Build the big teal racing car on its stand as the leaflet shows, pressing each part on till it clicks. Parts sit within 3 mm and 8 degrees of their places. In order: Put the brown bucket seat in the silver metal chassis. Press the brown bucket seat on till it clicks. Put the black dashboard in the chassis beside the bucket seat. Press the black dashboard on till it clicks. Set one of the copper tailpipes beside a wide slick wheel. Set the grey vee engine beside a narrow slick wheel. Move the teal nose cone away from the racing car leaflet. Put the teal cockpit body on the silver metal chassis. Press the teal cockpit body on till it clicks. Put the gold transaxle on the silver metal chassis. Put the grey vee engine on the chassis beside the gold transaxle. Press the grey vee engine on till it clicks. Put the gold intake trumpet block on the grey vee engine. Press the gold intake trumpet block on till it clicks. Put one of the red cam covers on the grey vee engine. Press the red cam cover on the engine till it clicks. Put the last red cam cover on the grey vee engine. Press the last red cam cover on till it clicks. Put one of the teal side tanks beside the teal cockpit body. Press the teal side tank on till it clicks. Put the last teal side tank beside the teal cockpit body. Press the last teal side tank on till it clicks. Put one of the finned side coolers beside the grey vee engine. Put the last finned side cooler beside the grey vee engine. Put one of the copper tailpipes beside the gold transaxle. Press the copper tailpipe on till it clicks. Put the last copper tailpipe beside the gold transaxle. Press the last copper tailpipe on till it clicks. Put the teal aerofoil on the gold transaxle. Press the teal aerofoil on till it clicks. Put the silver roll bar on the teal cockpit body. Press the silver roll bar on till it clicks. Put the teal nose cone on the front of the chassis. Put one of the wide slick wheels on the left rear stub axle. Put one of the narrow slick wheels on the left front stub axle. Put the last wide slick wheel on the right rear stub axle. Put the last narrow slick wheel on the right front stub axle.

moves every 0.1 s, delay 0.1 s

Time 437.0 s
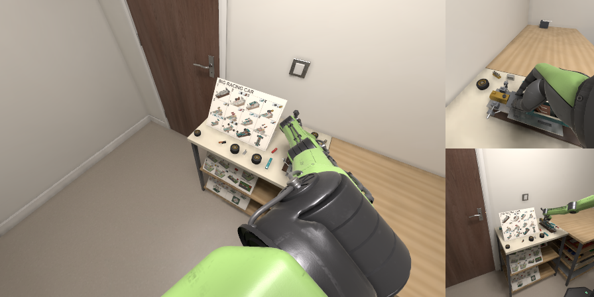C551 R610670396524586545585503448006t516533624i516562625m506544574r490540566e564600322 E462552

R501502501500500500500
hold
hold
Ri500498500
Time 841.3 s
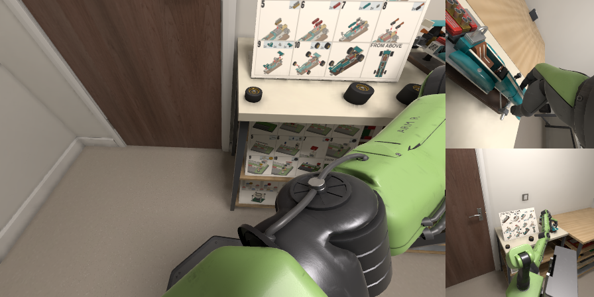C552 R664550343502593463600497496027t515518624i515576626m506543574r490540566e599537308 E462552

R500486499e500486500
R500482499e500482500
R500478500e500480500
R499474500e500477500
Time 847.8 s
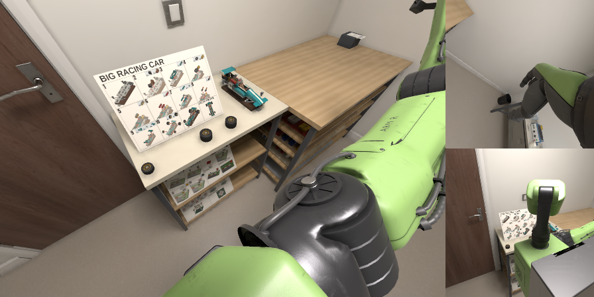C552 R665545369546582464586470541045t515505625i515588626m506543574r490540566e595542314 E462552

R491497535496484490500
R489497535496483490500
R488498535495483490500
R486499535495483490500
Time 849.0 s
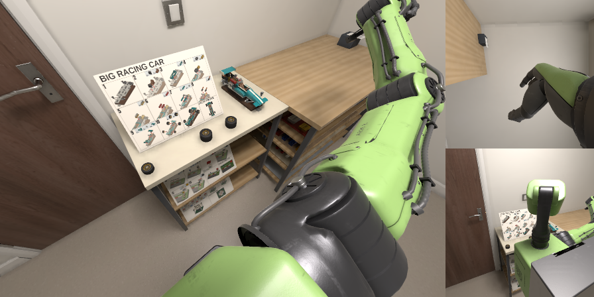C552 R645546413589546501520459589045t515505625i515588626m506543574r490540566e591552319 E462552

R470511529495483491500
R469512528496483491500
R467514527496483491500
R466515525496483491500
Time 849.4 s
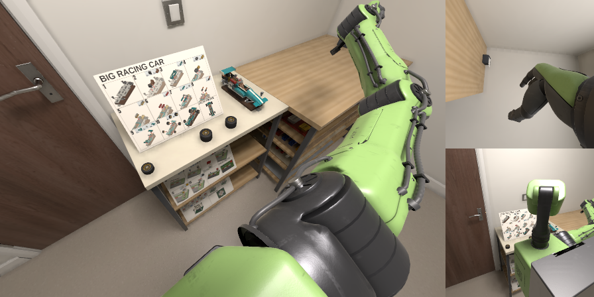C552 R632550425592534521492465593045t515505625i515588626m506543574r490540566e590557320 E462552

R464516523496482491500
R463518522496482491500
R462520519496482491500
R461521517496482492500
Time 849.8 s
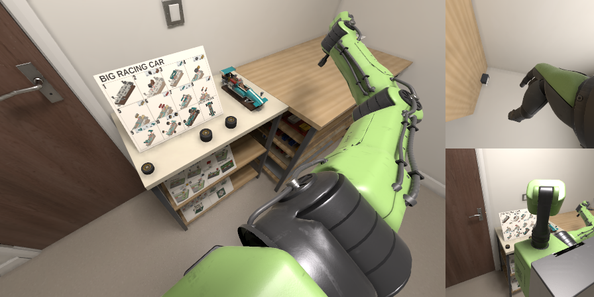C552 R617557434588524542465473590045t515505625i515588626m506543574r490540566e589561320 E462552

R459522515496482492500
R458524513496482492500
R457525510497482492500
R457527507497482493500
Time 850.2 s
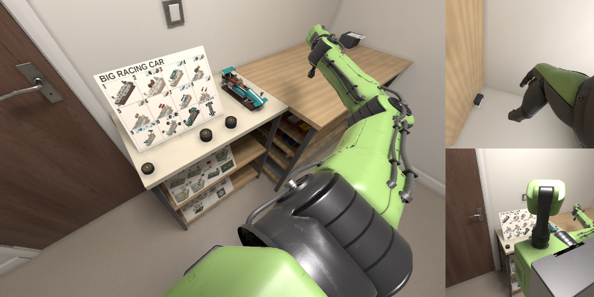C552 R599567441577517562440483579045t515505625i515588626m506543574r490540566e589566320 E462552

R457527504497481493500
R456528502498481493500
R455528499498481493500
R455529495498481494500
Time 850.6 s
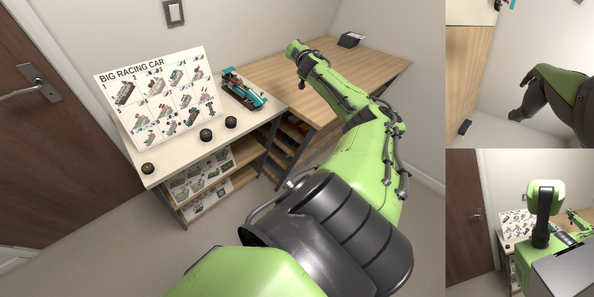C552 R580578442559512580421493560045t515505625i515588626m506543574r490540566e588571319 E462552

R456529491498481494500
R456529488499481495500
R456529485499480496500
R457529482499480496500
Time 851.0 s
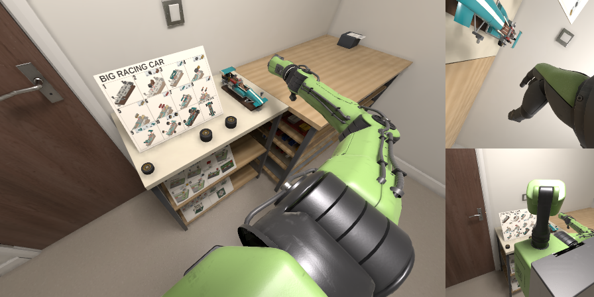C552 R560590438536510593407500536045t515505625i515588626m506543574r490540566e588576316 E462552

R458528479500480496500
R459528476500481497500
R460527473500481498500
R461526470500481499500
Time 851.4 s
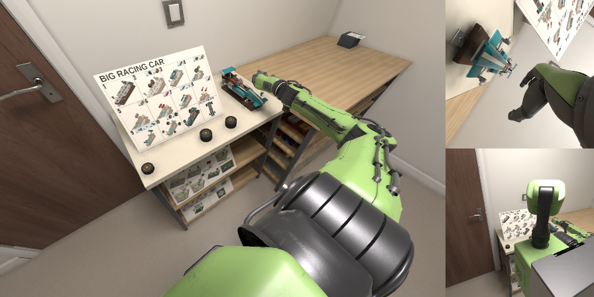C552 R542602429510508599401505509045t515505625i515588626m506543574r490540566e589581313 E462552

R463524467501481499500
R464522464501481500500
R466521461501481501500
R468519459501481502500
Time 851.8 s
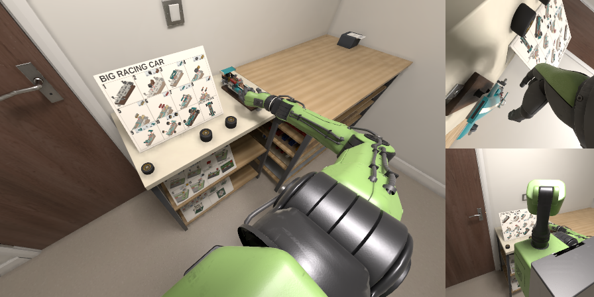C552 R526611414483507598402505483045t515505625i515588626m506543574r490540566e590586309 E462552

R471518457502481502500
R474515457502482503500
R478512460502484503500
R482508465501487503500
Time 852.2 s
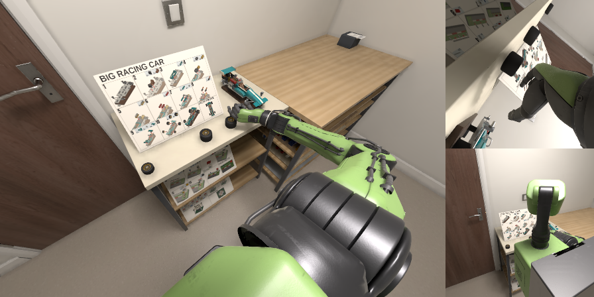C552 R514618397459503591409502459045t515505625i515588626m506543574r490540566e591589305 E462552

R487505473501490503500
R492503481501493502500
R496501490
hold
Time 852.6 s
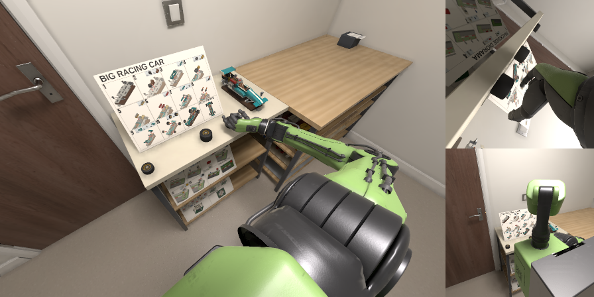C552 R509619388450500587413500450045t515505625i515588626m506543574r490540566e592591302 E462552

hold
hold
R500503500500500501500
R500509500e500510500
R500517500e500517500
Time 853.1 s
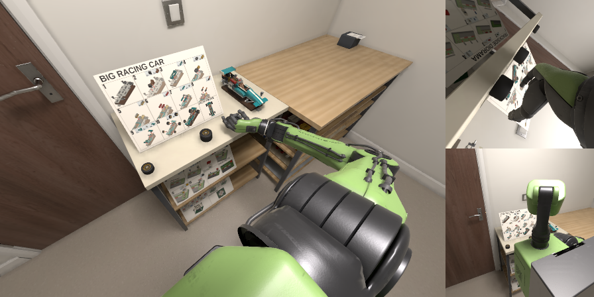C552 R509619388450500586414500450045t515505625i515588626m506543574r490540566e592592302 E462552

R500520500e500520501
R500519500e500518501
R500511500e500511502
hold
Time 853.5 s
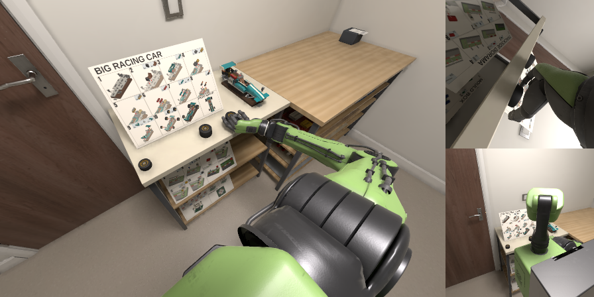C552 R509620388450500586414500450045t515505625i515588626m506543574r490540566e592591302 E462552

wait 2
R500500500
hold
Rt500504500i500496500
hold
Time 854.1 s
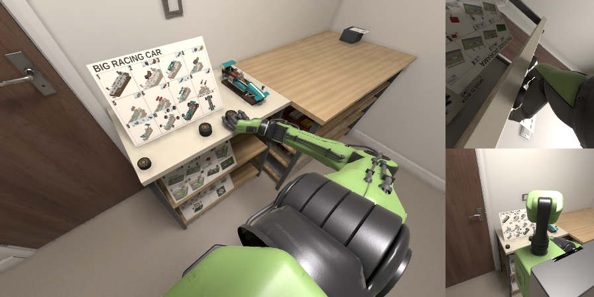C552 R510619388450500586414500450044t515506625i515587626m506543574r490540566e592591302 E462552

Rt500504500
Rt500503500i500496500
Rt500503500i500496500
Rt500503500i500496500
Rt500503500i500495500
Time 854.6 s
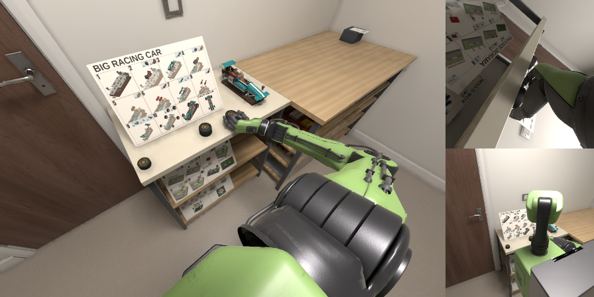C552 R510619388450500586414500450036t515511625i515581626m506543574r490540566e592591302 E462552

Rt500503500i500495500
Rt500503500i500495500
Rt501508499i501492499
Rt502525495i503476494m500500498r500500497
Rt503540489i505462487m500500497
Rt504543486i506459484m500500497r500500497
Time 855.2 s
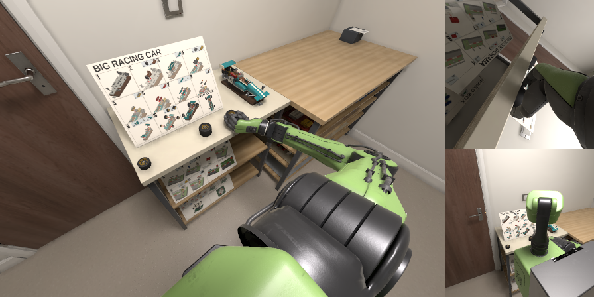C552 R509619388450500586414500450031t515514624i515577625m506543573r490540565e592591302 E462552

Rt504545485i506457483m500500497r500500497
Rm500500497
Rm500500497r500500497
Rm500500497r500500497
